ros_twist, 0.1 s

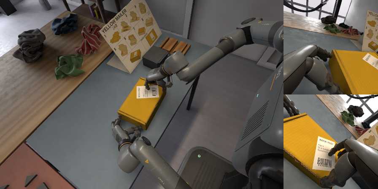R 500 -105 93, -9 -4 -100, 98 18 -9, 42, tips 17 7 123, 27 86 126, 6 44 75, -13 41 67. L 521 113 52, 12 -77 -63, -99 -15 0, 95, tips 17 9 123, 29 -102 125, 6 -103 124, -18 -102 121. Base. Camera 230 311 794, 37 -41 -83, -83 -55 -10

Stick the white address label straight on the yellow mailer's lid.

right_twist: {linear: {x: 0.067, y: -0.064, z: 0.022}, angular: {x: -0.02, y: 0.03, z: 0.02}}
right_gripper: {position: 0.042}
right_thumb: {thumb_x: 0.000, thumb_y: 0.000, thumb_z: 0.000}
right_index: {index_x: 0.000, index_y: 0.000, index_z: 0.000}
right_middle: {middle_x: 0.000, middle_y: 0.000, middle_z: 0.000}
right_ring: {ring_x: 0.000, ring_y: 0.000, ring_z: 0.000}
left_twist: {linear: {x: 0.002, y: -0.007, z: 0.000}, angular: {x: 0.00, y: 0.00, z: 0.00}}
left_gripper: {position: 0.095}
left_thumb: {thumb_x: 0.000, thumb_y: 0.000, thumb_z: 0.000}
left_index: {index_x: 0.000, index_y: 0.000, index_z: 0.000}
left_middle: {middle_x: 0.000, middle_y: 0.000, middle_z: 0.000}
left_ring: {ring_x: 0.000, ring_y: 0.000, ring_z: 0.000}
cmd_vel: {linear: {x: 0.000, y: 0.000}, angular: {z: 0.00}}
